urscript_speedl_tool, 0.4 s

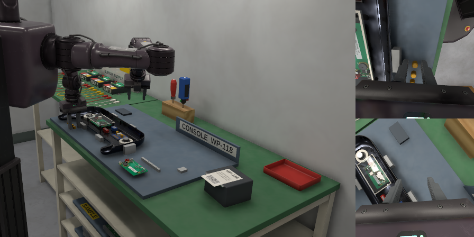R -166 493 1622, -8 88 47, 99 2 12, 55. L -448 634 1592, 0 100 0, -80 0 -60, 28. Base. Camera 664, 1 34 94, 100 -4 0

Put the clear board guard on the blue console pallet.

speedl(in_tool([0.185, 0.229, -0.010, -0.54, -0.05, 1.04]), a=5) # right
rq_move(110) # right
speedl(in_tool([-0.001, -0.004, -0.061, 0.00, 0.00, 0.00]), a=5) # left
rq_move(190) # left
set_base([0.000, 0.000, 0.000])
